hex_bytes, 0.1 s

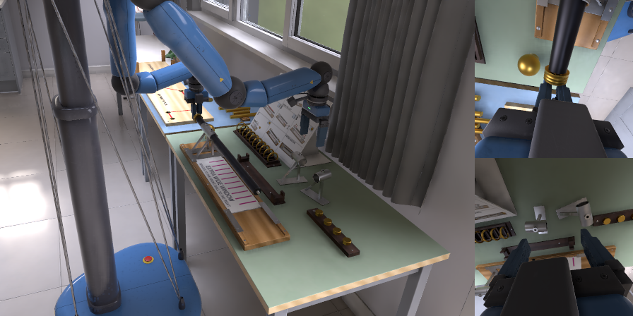R 281 577 1277, 0 100 0, 38 0 -92, 94. L -149 669 1647, 0 100 0, -92 0 -38, 13. Base. Camera 781, 2 46 89, 100 -4 0

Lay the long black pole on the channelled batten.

8008008008008008000008D87FA800800800800DD2800800800
